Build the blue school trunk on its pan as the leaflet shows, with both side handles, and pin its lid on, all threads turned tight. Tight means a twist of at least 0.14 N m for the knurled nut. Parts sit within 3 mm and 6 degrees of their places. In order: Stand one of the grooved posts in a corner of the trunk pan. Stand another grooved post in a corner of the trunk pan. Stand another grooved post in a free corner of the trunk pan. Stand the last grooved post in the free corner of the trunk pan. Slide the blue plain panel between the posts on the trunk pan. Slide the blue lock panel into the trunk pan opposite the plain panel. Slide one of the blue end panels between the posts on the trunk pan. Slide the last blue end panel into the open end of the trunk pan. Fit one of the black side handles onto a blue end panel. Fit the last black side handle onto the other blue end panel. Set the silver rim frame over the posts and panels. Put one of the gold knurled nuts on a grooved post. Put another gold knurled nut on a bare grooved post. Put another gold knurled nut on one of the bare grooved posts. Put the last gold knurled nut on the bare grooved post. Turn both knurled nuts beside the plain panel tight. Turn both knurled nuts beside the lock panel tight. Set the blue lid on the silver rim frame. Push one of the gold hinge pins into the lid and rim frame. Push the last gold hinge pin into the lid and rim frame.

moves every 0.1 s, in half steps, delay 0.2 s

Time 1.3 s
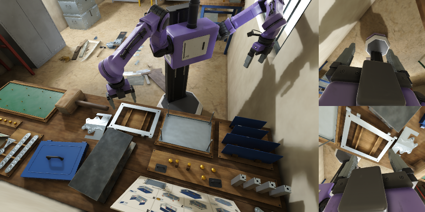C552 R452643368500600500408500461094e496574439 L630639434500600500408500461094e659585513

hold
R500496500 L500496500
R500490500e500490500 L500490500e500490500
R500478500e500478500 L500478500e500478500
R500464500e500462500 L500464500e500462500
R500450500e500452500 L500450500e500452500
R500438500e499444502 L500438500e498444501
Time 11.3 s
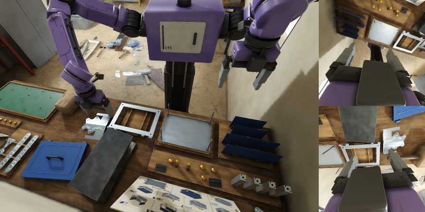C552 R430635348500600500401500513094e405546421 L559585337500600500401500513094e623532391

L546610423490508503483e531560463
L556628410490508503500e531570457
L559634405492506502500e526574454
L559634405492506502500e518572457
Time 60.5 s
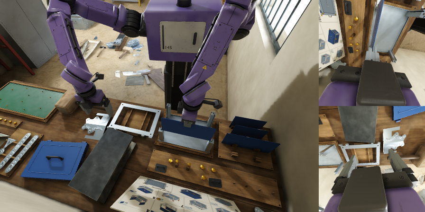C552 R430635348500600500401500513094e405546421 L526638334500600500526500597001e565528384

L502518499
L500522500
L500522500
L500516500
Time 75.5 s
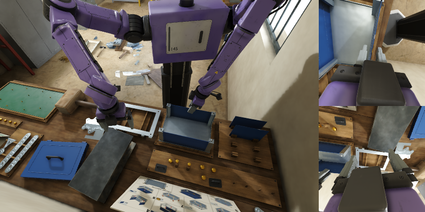C552 R455635330500600500400500491094e415546395 L537666375476597506526500597030e581536386

L516438497499500498500
L543408491498500492500
L581404479496500489500
L621424471498500486500e569440569
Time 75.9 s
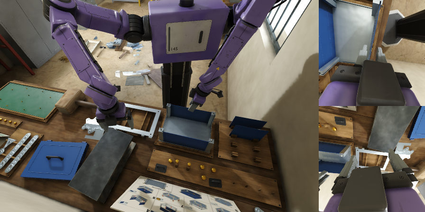C552 R455635330500600500400500491094e415546395 L538660375476597506526500597030e583533388

L648458465498500486500e575464548
L664488460498500486500
L669508459498500486500
L671522458498500486500
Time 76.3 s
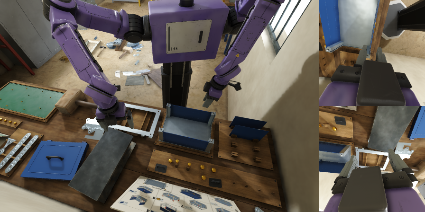C552 R455635330500600500400500491094e415546395 L556649370483598504526501597030e593523399

L671532458498500486500
L670538461498500486500
L670544461495500485500
L670548461494500481500
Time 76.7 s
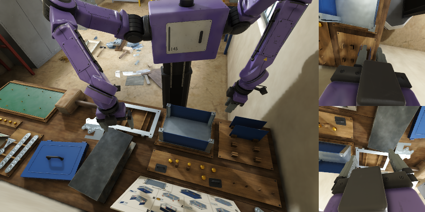C552 R455635330500600500400500491094e415546395 L583652364489599503526500597030e606524400

L644544466494500481500
L594530480497500484500
L548514492
hold
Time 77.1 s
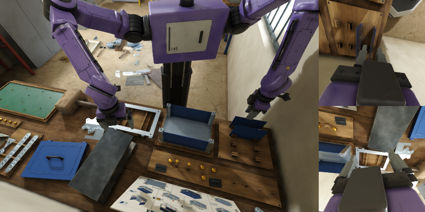C552 R456635330500600500400500491094e415546395 L607659358497600500526500597030e615529397

hold
hold
hold
hold
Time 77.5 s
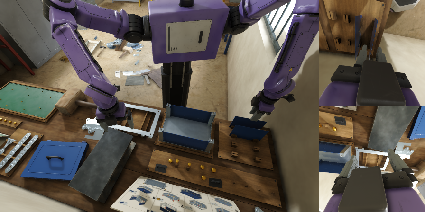C552 R455635330500600500400500491094e415546395 L611660357500600500526500597030e615530396

L500502500
hold
hold
hold
L502500499
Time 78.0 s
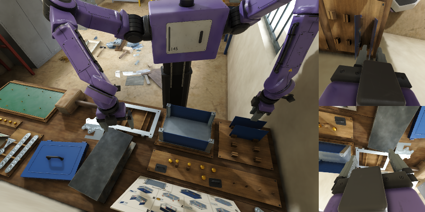C552 R455635330500600500400500491094e415546395 L611660357500600500526500597030e614530396

hold
hold
L499520502498500501500
L499542502496500501500
L499558502
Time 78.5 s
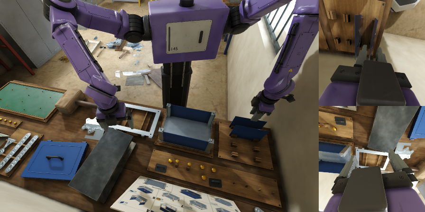C552 R455635330500600500400500491094e415546395 L611660357500600500526500597030e614530396

L500560500
L500546500
L500530500
hold
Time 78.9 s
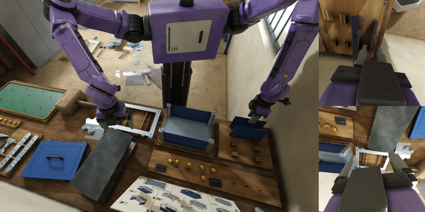C552 R455635330500600500400500491094e415546395 L611667358500600499526501597030e614535391

L500506500500500500470
hold
L500500500
hold
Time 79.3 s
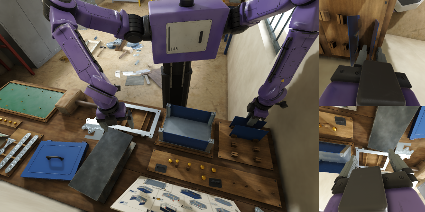C552 R455635330500600500400500491094e415546395 L611671358500600499526501597025e614538389

L500498500
L500480500
L500460500
L500442500
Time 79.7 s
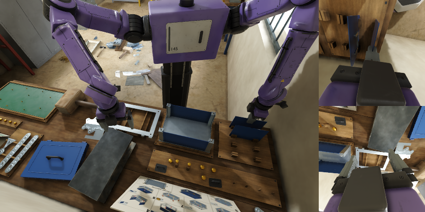C552 R455635330500600500400500491094e415546395 L611671358500600499526501597001e614538388

L498430501498504501500
L492402500500528500500
L485374498500554500500e521434596
L467354493499580498500e526436607
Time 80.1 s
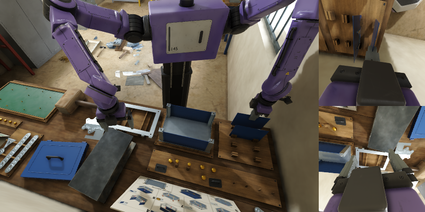C552 R455635330500600500400500491094e415546395 L611662357500600498527502596001e615533394

L449350490501594498500e529450602
L429362486501602498500e526470580
L413380481501606498500
L399406477502608499500
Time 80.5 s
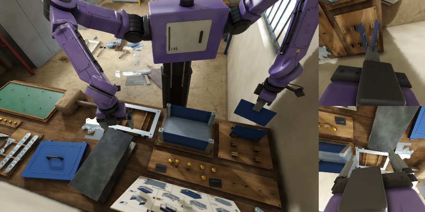C552 R455635330500600500400500491094e415546395 L606640356500600498563501577001e618522409

L387428474502610499500
L383454473502610499500
L379478474502606499500
L377508473500590500500
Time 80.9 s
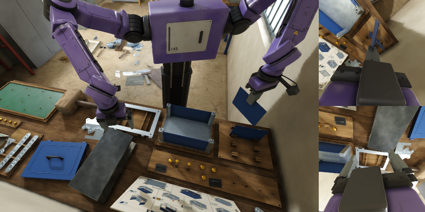C552 R455635330500600500400500491094e415546395 L590625353500600499596500529001e621521415

L377540473501572502500
L392582476501544502500
L415610482501524502500
L446594489
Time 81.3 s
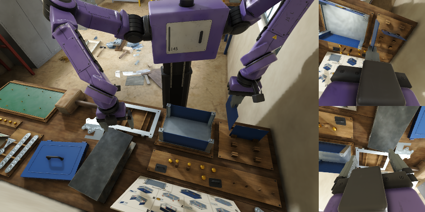C552 R455635330500600500400500491094e415546395 L571626348501600500598499481001e617525404

hold
L489522499
hold
hold
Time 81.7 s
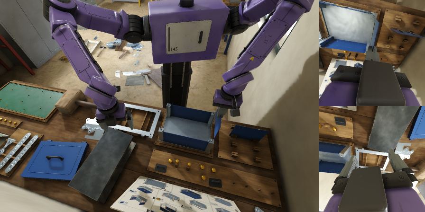C552 R455635329500600500400500491094e415546395 L562640346501600500596499474001e608531392

hold
L499506498498498501500
L499512498
L502516499
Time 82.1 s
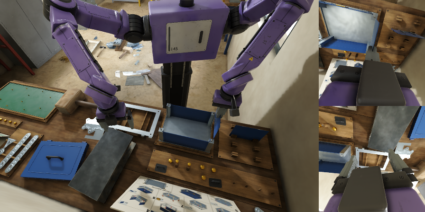C552 R455635330500600500400500491094e415546395 L562640346500600500597500474001e608531392

L502520501
L500520500
L500522500
hold
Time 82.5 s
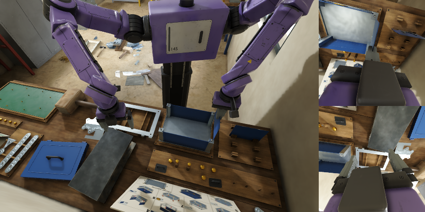C552 R455635330500600500400500491094e415546395 L562642346500600499597500475001e607532391

hold
hold
hold
hold
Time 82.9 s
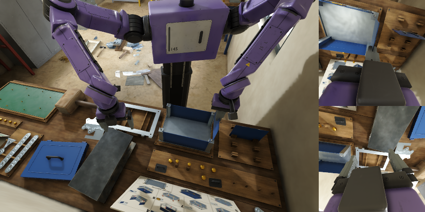C552 R455635330500600500400500491094e415546395 L562645346500600499597500475001e606533390

L500500500
L500512500
L500534500
L500554500
L500566500
L500570500
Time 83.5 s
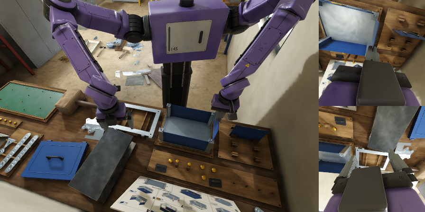C552 R455635330500600500400500491094e415546395 L562647346500600499597500475001e606534389

L500570500
L500570500
L501570502
L501562502
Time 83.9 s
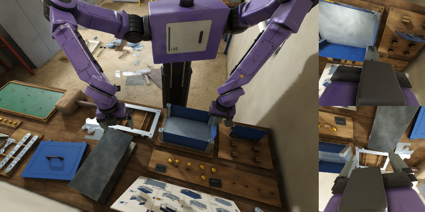C552 R455635330500600500400500491094e415546395 L562658346500600499597500475001e602539384

L501548502
L500530500
L500514500
hold
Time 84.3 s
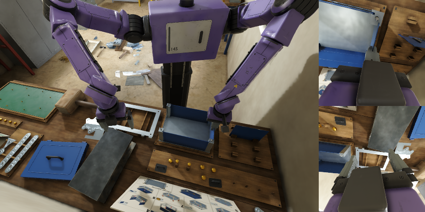C552 R455635330500600500400500491094e415546395 L562668346500600499597500475001e599545379

hold
hold
L500504500498500501529
hold
